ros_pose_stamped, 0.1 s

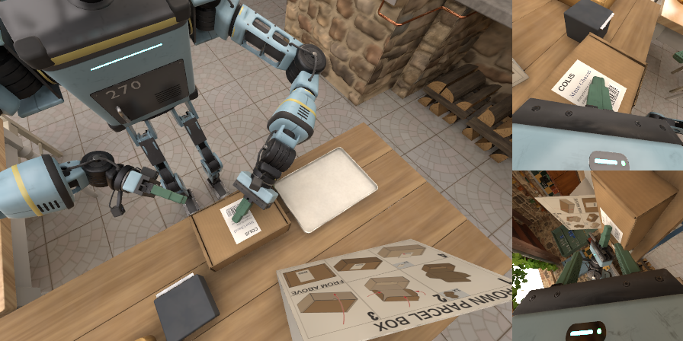R 446 -61 950, 72 63 -28, -37 2 -93, 60. L 546 46 877, 24 -79 -57, -96 -29 -1, 0. Camera 747 -5 1508, -42 24 -88, 53 85 -2
right_pose: {position: {x: 0.4458, y: -0.0607, z: 0.9502}, orientation: {x: -0.679, y: 0.423, z: -0.174, w: 0.574}}
right_gripper: {position: 0.0601}
left_pose: {position: {x: 0.5459, y: 0.0456, z: 0.8771}, orientation: {x: 0.710, y: -0.529, z: 0.375, w: 0.275}}
left_gripper: {position: 0.0000}

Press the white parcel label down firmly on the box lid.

right_pose: {position: {x: 0.4459, y: -0.0640, z: 0.9533}, orientation: {x: -0.679, y: 0.423, z: -0.173, w: 0.575}}
left_pose: {position: {x: 0.5427, y: 0.0463, z: 0.8762}, orientation: {x: 0.713, y: -0.530, z: 0.369, w: 0.274}}
